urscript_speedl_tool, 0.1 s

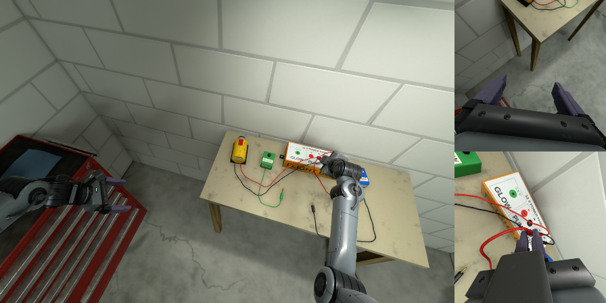R 430 758 464, 11 73 68, 51 -63 59, 11. L -375 691 275, 48 82 29, 40 9 -91, 94. Base. Camera 921, 0 83 56, 100 0 0

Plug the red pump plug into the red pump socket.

speedl(in_tool([0.081, 0.054, 0.067, 0.05, -0.12, 1.59]), a=5) # right
rq_move(254) # right
speedl(in_tool([0.000, 0.000, 0.000, 0.00, 0.00, 0.00]), a=5) # left
rq_move(0) # left
set_base([0.000, 0.000, 0.00])
